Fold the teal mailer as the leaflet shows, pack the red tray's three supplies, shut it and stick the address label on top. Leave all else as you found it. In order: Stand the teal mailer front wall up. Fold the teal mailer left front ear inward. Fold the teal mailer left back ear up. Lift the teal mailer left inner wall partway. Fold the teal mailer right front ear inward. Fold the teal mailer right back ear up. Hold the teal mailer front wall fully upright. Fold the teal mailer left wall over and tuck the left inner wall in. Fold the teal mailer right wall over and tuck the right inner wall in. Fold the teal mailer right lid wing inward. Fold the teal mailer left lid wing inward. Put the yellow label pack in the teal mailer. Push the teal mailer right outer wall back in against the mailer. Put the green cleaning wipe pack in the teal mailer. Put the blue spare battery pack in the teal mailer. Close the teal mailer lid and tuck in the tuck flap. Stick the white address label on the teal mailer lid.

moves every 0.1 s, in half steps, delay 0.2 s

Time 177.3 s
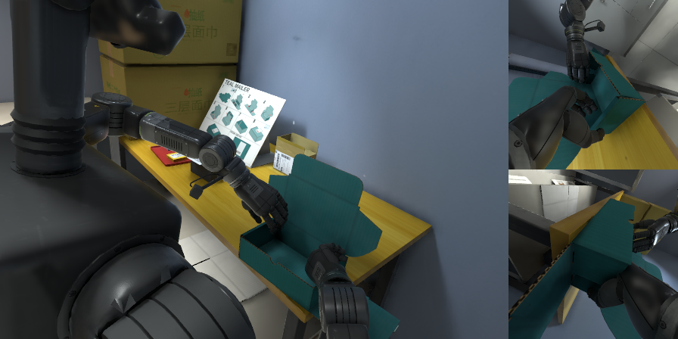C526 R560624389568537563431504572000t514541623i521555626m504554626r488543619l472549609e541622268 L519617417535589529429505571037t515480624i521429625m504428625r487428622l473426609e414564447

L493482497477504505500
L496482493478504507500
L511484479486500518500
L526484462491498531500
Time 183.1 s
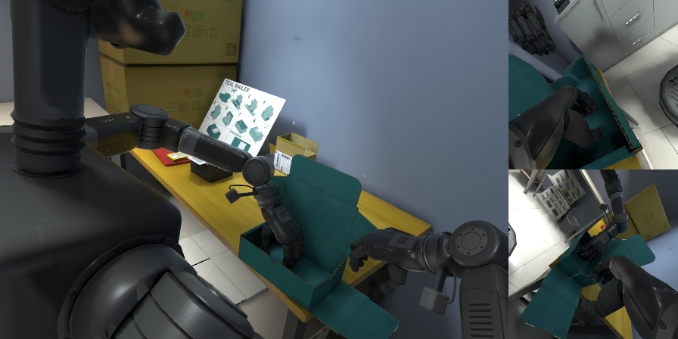C526 R568605364499596529428479566044t515517624i521576625m504576625r488577621l472579610e564597274 L526632402498600502428497569035t515478624i521428625m504428626r487428622l473426609e438568441

R517528475506498529500
R513530480516500521500
R507518489509500511500
R502504499502500503500
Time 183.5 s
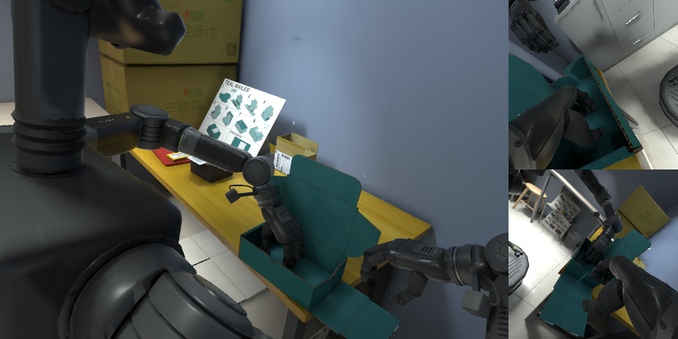C526 R570608360479595524431468565044t515517624i521576625m504576625r488577621l472579610e563598275 L526632402498600502428497569036t515478624i521428625m504427625r487428622l473426609e438568441

R499498503500500500500 Li500486501
hold
hold
hold
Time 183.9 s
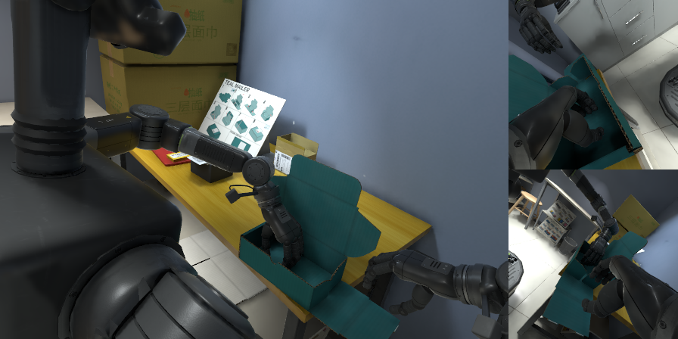C526 R571610359474592528433462564044t515517624i521576625m504576625r488577621l472579610e562600273 L526632402498600502428497569036t515478624i521428625m504427625r487428622l473426609e438568441

hold
Lm499501501
R497498502 Li500486502
hold
R498500501
hold
R503506498501500502500
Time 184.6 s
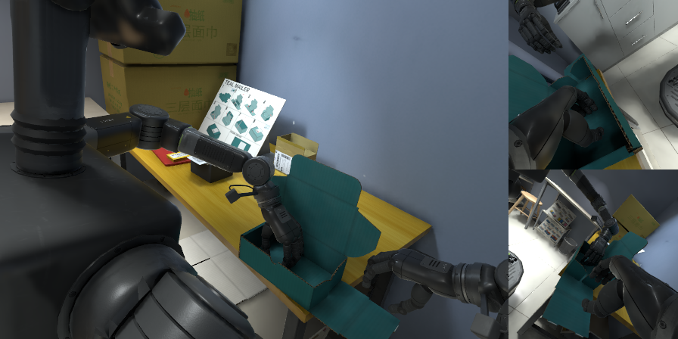C526 R571610359474593528433462564044t515517624i521576625m504576625r488577621l472579610e562600273 L526632402498600502428497569035t515478624i521428625m504428625r487428622l473426609e438568441

R514534489506500510500 Lm500501500
R527566479514498519500
R531582474517498523500
R526580477513498518500
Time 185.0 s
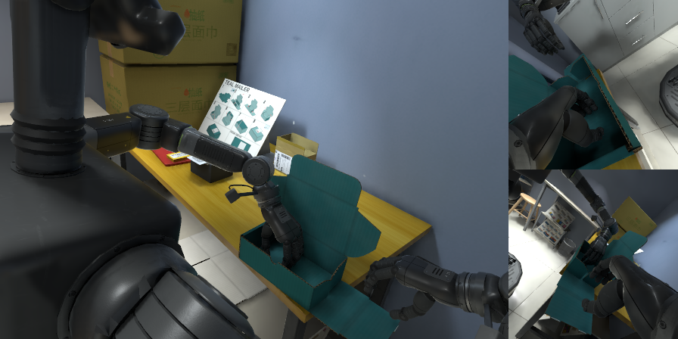C526 R573614357470590531435457563044t515517624i521576625m504576625r488577621l472579610e561601273 L526632402498600502428497569035t515478624i521428626m504428626r487428622l473426609e438568441

R513574487509498511500
R503566498
R496542505501500502500
R493520507 Li501486501
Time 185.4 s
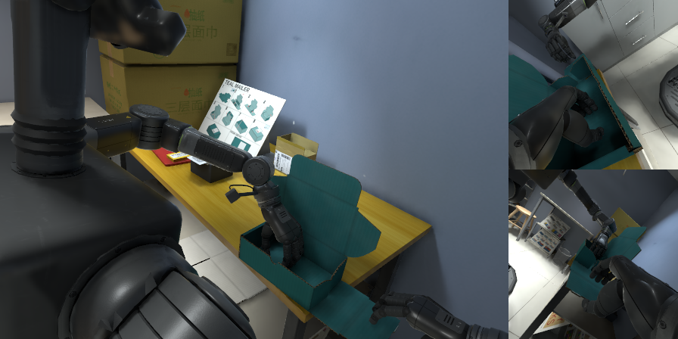C526 R577630354460583539440444557044t515517624i521576625m504576625r488577621l472579610e557608274 L526632402498600502428497569035t515478624i521428626m504428625r487428622l473426609e438568441

R484504515
R474494523
R478476521498500497500 Li500486501m501500500
R487456513497500495500
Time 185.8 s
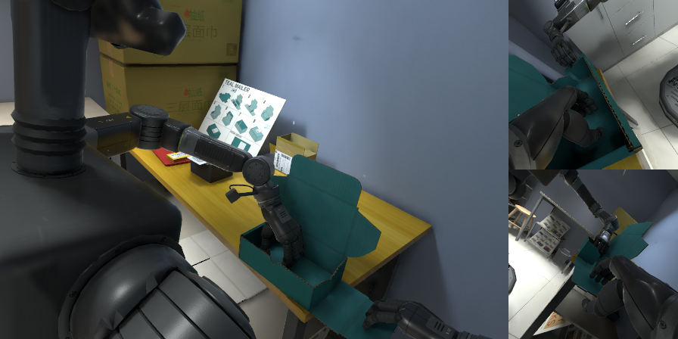C526 R574634357459583539440444557044t515517624i521576625m504576625r488577621l472579610e555611276 L526632402498600502428497569035t515478624i521428625m504429625r487428622l473426609e438568441

R490438511494500494500e515476490
R487432513490500492500 Lm500499500
R476426522488500489500
R468422532487500487500
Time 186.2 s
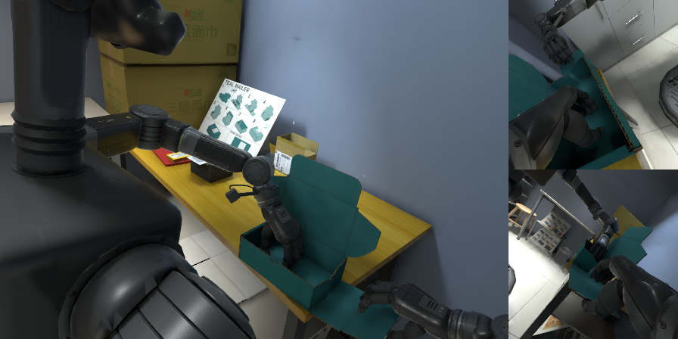C526 R572625359462585536438448559044t515517624i521576625m504576625r488577621l472579610e556609275 L526632402498600502428497569035t515478624i521428625m505429625r487428622l473426609e438568441

R459424540487500487500
R452428547489500486500
R444438554491500489500t500502500 Lm499499500
R442448555493500493500
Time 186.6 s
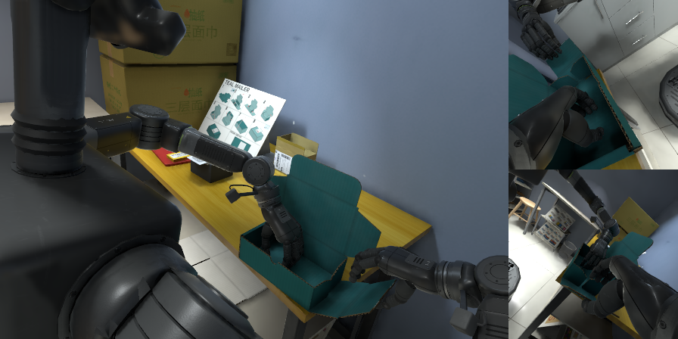C526 R565611365471592527434460563045t515516624i521576625m504576625r488577621l472579610e561603277 L526632402498600502428497569035t515478624i521428625m504428625r487428622l473426609e438568441

R444462557494500494500
R447474555494500494500
R465486538t500502500
R486490516498502497500
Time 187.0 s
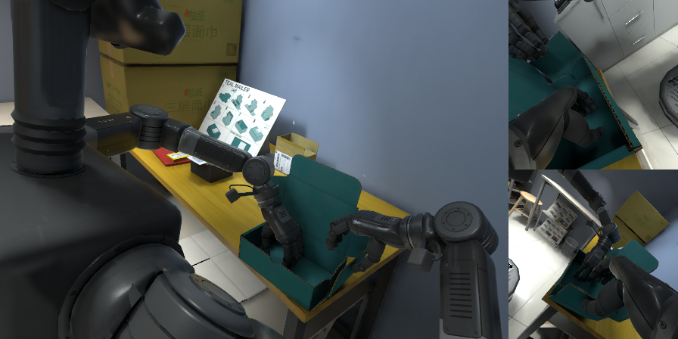C526 R554601376476595522431468565044t515517625i521576625m504576625r488577621l472579610e564600287 L526632402498600502428497569036t515478624i521428625m504428625r487428622l473426609e438568441

R499480506496502493500t500502500 Li499487501
R501462506491500489500t500502500 Li499488501
R503452501485500484500 Lm501500501
R505454490482500483500
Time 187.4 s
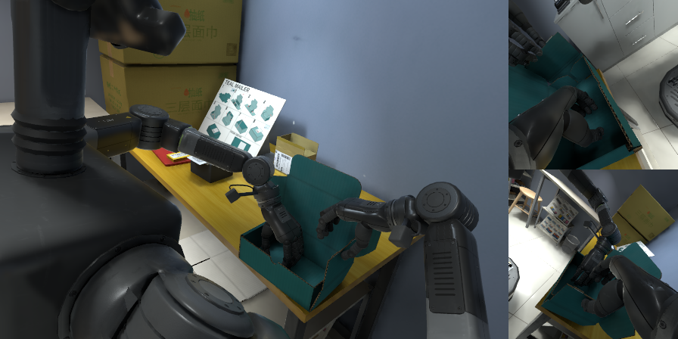C526 R551598380480596519431473567044t515517625i521576625m504576625r488577621l472579610e565599293 L526632402498600502428497569036t515478624i521428625m503428625r487428622l473426609e438568441

R504472488488500489500
R503488493t500499500 Li500488502
hold
hold
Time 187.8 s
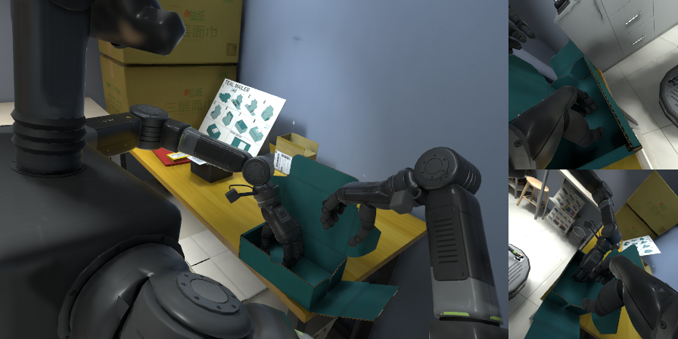C526 R552591378490599509429486569043t515518625i521576625m504576625r488577621l472579610e568591298 L526632402498600502428497569035t515478624i521428625m504428625r487428622l473426609e438568441

hold
R519512481
R539526461
R552532448
R552532448503500501500
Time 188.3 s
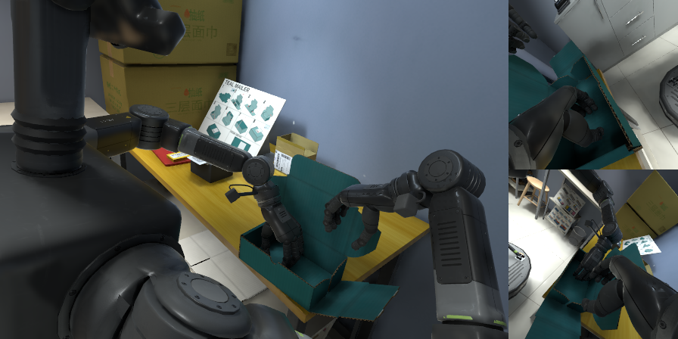C526 R555592376490599510429486569043t515518625i521576625m504576625r488577621l472579610e568591297 L526632402498600502428497569036t515478624i521428626m504428626r487428622l473426609e438568441

R550532452
R550532452501500502500e497498450
R550530452 Li499488501m499499500
R552530451
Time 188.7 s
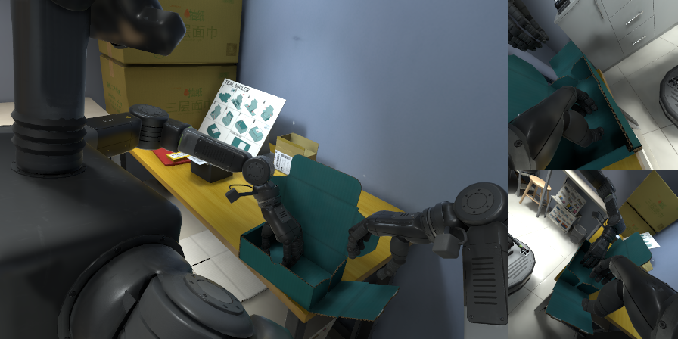C526 R567600364489599511429484568043t515518625i521576625m504576625r488577621l472579610e567592283 L526632402498600502428497569035t515478624i521428626m504428626r487428622l473426609e438568441

R552532451501500502500
R550532452
R545534455501500502500 Li500488501m500499500
R541536460502498503500
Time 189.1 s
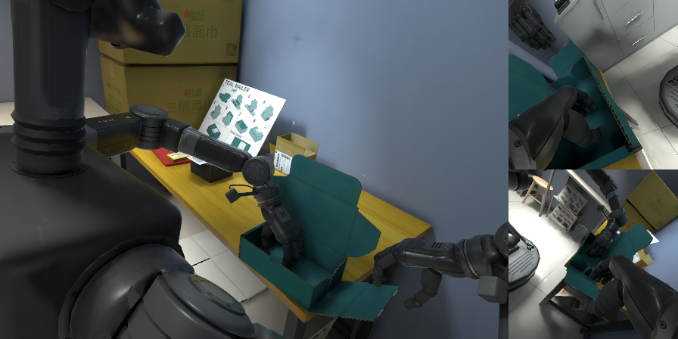C526 R576606355488599512429483568043t515518625i521576625m504576625r488577621l472579610e566592276 L526632402498600502428497569035t515478624i521428626m503428625r487428622l473426609e438568441

R527544476508500509500
R509550492514500515500
R498556501518500517500 Lm501499500
R494550506518500517500
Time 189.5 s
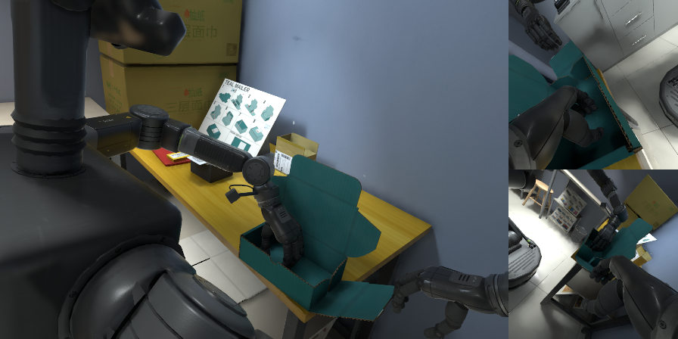C526 R583614349483597516430476567043t515518625i521576625m504576625r488577621l472579610e565593272 L526632402498600502428497569035t515478624i521428625m504428625r487428622l473426609e438568441

R479526520514500515500
R461498536509500511500
R452480547506500506500 Li500487501
R450478548505500504500e497508511
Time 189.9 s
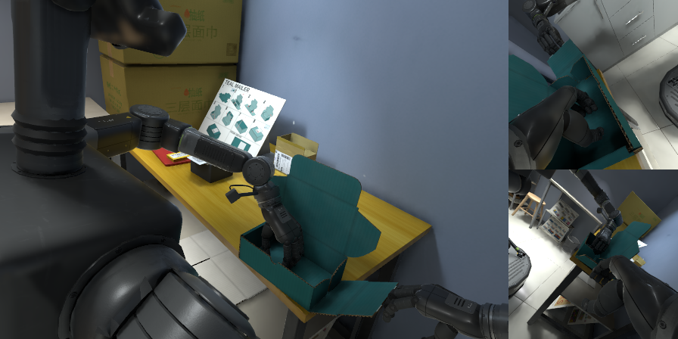C526 R580622351472592527434461564043t515518625i521576625m504576625r488577621l472579610e561600271 L526632402498600502428497569035t515478624i521428625m504427625r487428622l473426609e438568441

R448474549499500498500 Lm499500500
R446472550493500493500
R441474556492500491500 Li501488502m499501501
R441484556494500494500m500501500 Lm500501501
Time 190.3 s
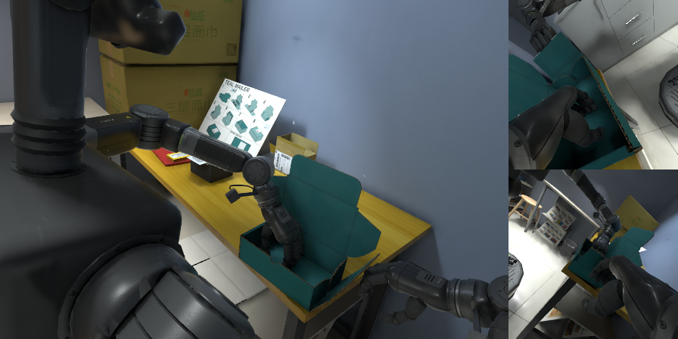C526 R568616363472592527433461564043t515518625i521576625m504576625r488577621l472579610e561602275 L526632402498600502428497569036t515478624i521428625m504427625r487428622l473426609e438568441

R448492549495500496500
R459498540494500494500
R472502527494500494500
R483506518494500494500
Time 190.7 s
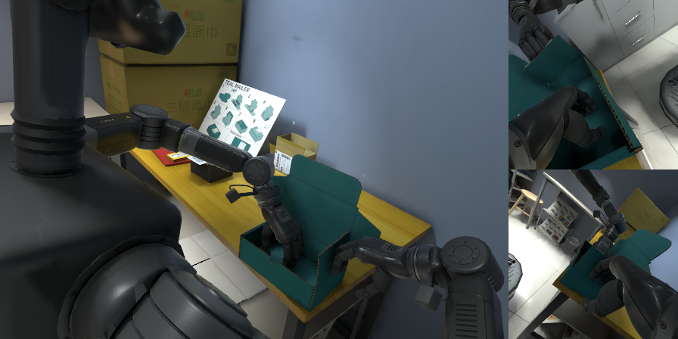C526 R558614372476594523432467565042t515518625i521576625m504574625r488577621l472579610e562603282 L526632402498600502428497569035t515478624i521428625m504428625r487428622l473426609e439568441

R489512509493500493500m500504501 Li500487501
R493520507493500493500m500505501
R495528503493500493500i500504501m500505501
R497530502494500494500i500504502 Li500487501
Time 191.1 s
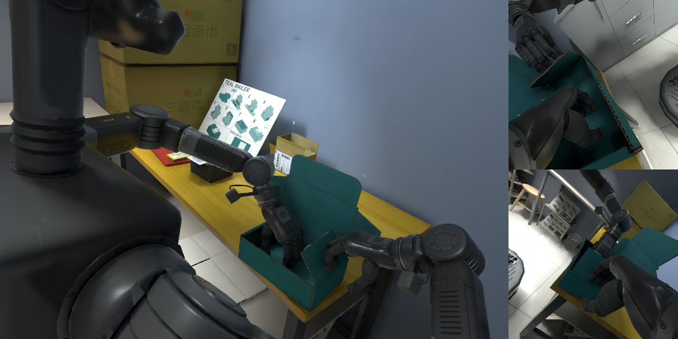C526 R556615374479596520431472566041t515518625i521573624m504574625r488577621l472579610e562603284 L526632402498600502428497569035t515478624i521429625m504428625r487428622l473426609e439568441

R493520507i499503501m500503501
R485506514
R481504519i500499500
R479504520i500499500m500500501 Li500487502
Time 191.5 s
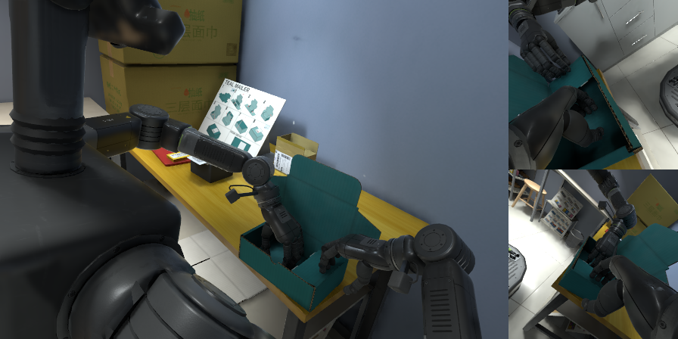C526 R555618376482597518430475567045t515518625i521578626m504579625r488577621l472579610e562603285 L526632402498600502428497569035t515478624i521428625m504428625r487428622l473426609e438568441

R479510520m500499501
R484512515
R489510509m500498501
Rm500498500 Li500487501
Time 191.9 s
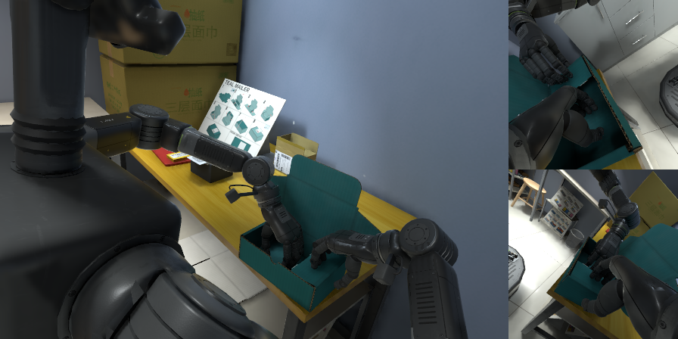C526 R550619380482597517430475567045t515518625i521577626m504578626r488577621l472579610e561605289 L526632402498600502428497569036t515478624i521428626m504428626r487428622l473426609e438568441

hold
Lm500501500
hold
R502506503502500492500t500505500i500493500r500495500l501496500
R502516511503500479500
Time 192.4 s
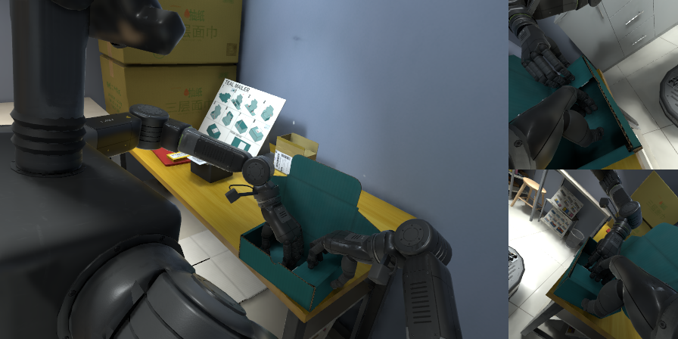C526 R550620380482597517430475567044t515518625i521577626m504577626r488577621l472579610e561605289 L526632402498600502428497569036t515478624i521428626m504428626r487428622l473426609e438568441

R504524514507500470500t500505499i500498499m500498499r500495500
R506530510511502465500t500505500i500500499r500496500l500497500
R511530507515504467500t500507499i500493499m500497499r500495500l500494500
R511528507518502468500 Lm501501499
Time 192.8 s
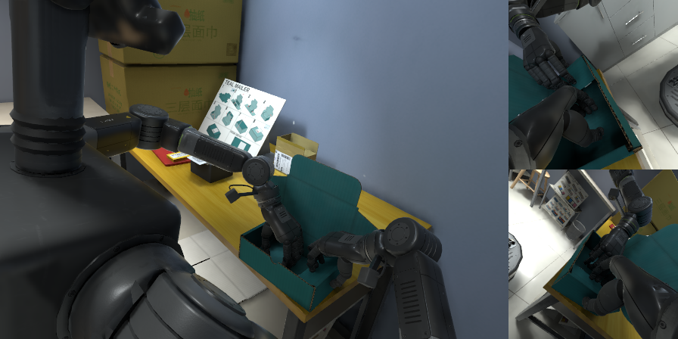C526 R551624383500598522427485566037t515522624i521574625m504575625r488571621l473575610e560606287 L526632402498600502428497569036t515478624i521428626m504428626r487428622l473426609e438568441

R513524506519502469500t500504499i500491499
R513520506522502472500t500506499i500494499m500498500r500498500l500498500
R515514505525500475500t500506499i500495499m500498500l500498500 Lm499500500
R514508503526500477500t500507499i500495500m500497500r500498500 Lm499499501
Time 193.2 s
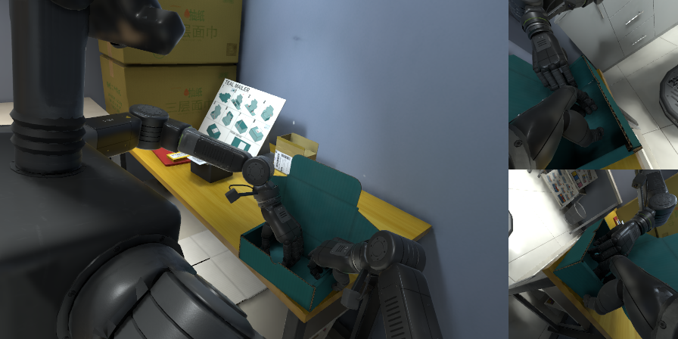C526 R554629384521591535426492566028t516527624i521568625m504573625r488567621l473569610e558608281 L526632402498600502428497569035t515478624i521427626m505429625r487428622l473426609e438568441

R514506503524500478500t500507498i500493499m500497500l500498500 Li500488501
R514508503522500479500t500507498i499490498m500497499r500498500l500498500
R515508505521500480500t499507498i499488497m500497499r500498500l500497500
R514506503517502482500t499507499i499487497
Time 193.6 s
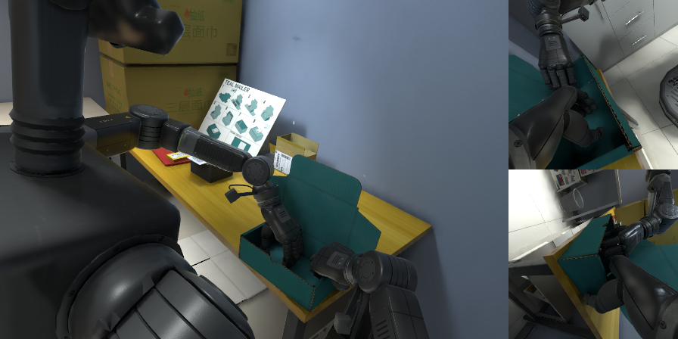C526 R556629385533582548424492565023t516531623i521569626m504570625r488565621l473567610e556609276 L526632402498600502428497569036t515478624i521427625m504428625r487428622l473426609e438568441

R513506501512502485500t499509498i500486497m500498500 Li501491501
R511504503510500489500t500510497
R508504502507500493500t500511497i499485496m500498500r500499500 Li502493501
R508504502t500512496i499484496 Li502494501
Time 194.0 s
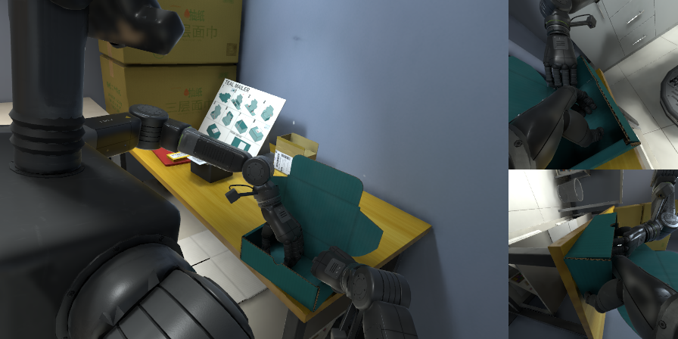C526 R558629386541571556424493564021t516532623i521568626m504567624r488563621l473565610e554611271 L526632402498600502427497569037t515478624i520424625m504428625r487428622l473426609e438568441

Rt499513496i499483495m500497499 Li502495501
Rt499514495 Li502496501
Rt499515495i499482495 Li502497501m501501499
Rt500516495m500497499
Rt500517494i499481494 Li502498501m500499500
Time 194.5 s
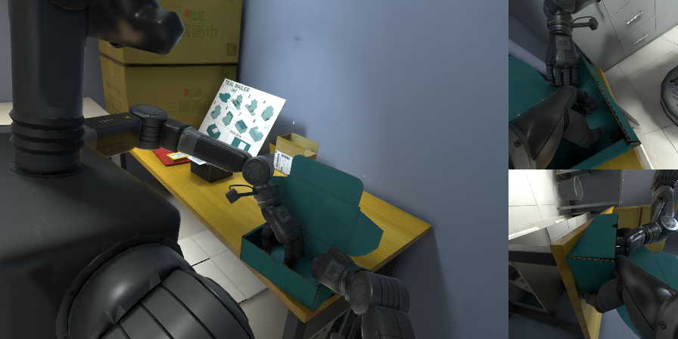C526 R558629386542569559423493564020t516532623i521568626m504566624r488563621l473565610e553611269 L526632402498600502427497568037t515478624i520424626m504428625r487428622l473426609e438568441

Li502498501m499499500
R507500503496502500500t500519493i499480494m500496499r500499500 Li502499501
R508496505 Li502499501
R508492505497500502500t500521492i500479493m500495498 Li502500501
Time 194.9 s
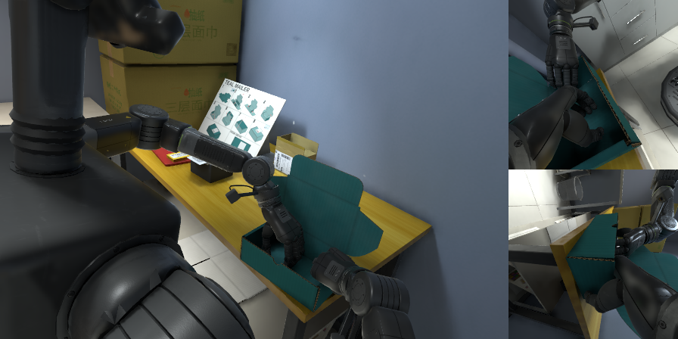C526 R558629386542569559423493564019t516533623i521568625m504566624r488563621l473565610e553611269 L526632402499600502427497568037t515478624i521425626m504428625r487428622l473426609e439568441

R507490503497500502500t500523491i500477493m500494498r500499500l500499500
R507490503t500524491r500498500l500498500 Li502500501
R507490503t499524490i498478492m500494498 Li501500501m500500501
R504490502t499525490i498480493m500495499r500497500l500497500 Li501500501
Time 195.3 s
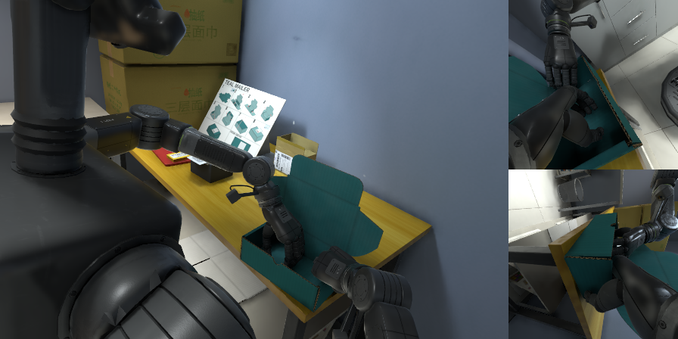C526 R559629386541572556423494564014t517535623i522564625m504563623r488562621l473564610e554610271 L527632402499600502427498568036t515478624i521426626m504428625r487428622l473426609e439568441

Rt500522490m500496499r500495498l500497500
R500490500t500523489i499483493m500495499r500494498
Rt500525488i499481492m501494498l500497499
R501492502t500526487i499480492m501493498l501497499
